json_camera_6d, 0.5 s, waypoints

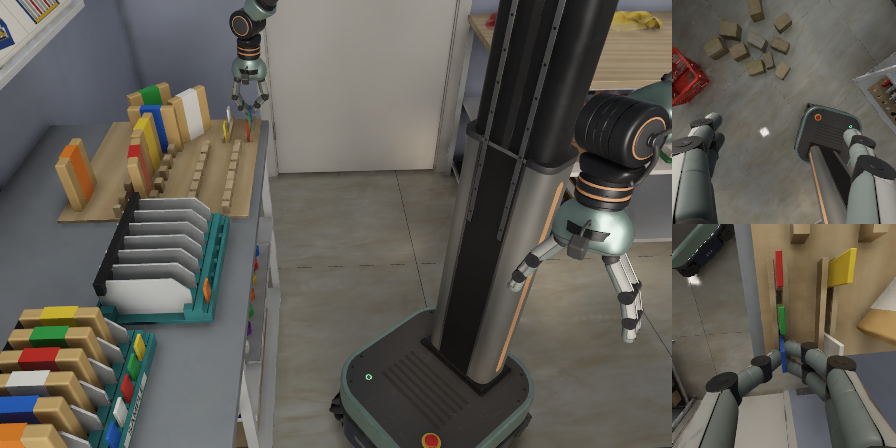R -237 -321 1435, -8 76 64, -100 -4 -9, 0, tips 0 -10 145, 12 7 146, -12 8 146. L 308 104 680, -2 89 46, -77 -31 56, 126, tips 0 75 145, 12 -74 147, -12 -74 147. Base. Camera 741, 0 -76 -65
{"right": {"position": [-0.237, -0.321, 1.435], "rotation": [0.044, 0.648, -0.760, -0.996, -0.035, -0.088], "gripper": 0.000, "thumb": [0.000, -0.010, 0.145], "index": [0.012, 0.007, 0.146], "middle": [-0.012, 0.008, 0.146]}, "left": {"position": [0.308, 0.104, 0.680], "rotation": [-0.640, 0.341, -0.688, -0.768, -0.311, 0.560], "gripper": 0.126, "thumb": [0.000, 0.075, 0.145], "index": [0.012, -0.074, 0.147], "middle": [-0.012, -0.074, 0.147]}, "base": [0.000, 0.000, 0.000]}

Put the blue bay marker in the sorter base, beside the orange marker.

{"right": {"position": [-0.241, -0.363, 1.391], "rotation": [0.088, 0.649, -0.756, -0.993, -0.007, -0.122], "gripper": 0.000, "thumb": [0.000, 0.000, 0.141], "index": [0.012, 0.000, 0.143], "middle": [-0.012, 0.001, 0.144]}, "left": {"position": [0.308, 0.103, 0.680], "rotation": [-0.640, 0.342, -0.688, -0.768, -0.312, 0.560], "gripper": 0.126, "thumb": [0.000, 0.075, 0.145], "index": [0.012, -0.074, 0.147], "middle": [-0.012, -0.074, 0.147]}, "base": [0.000, 0.000, 0.000]}
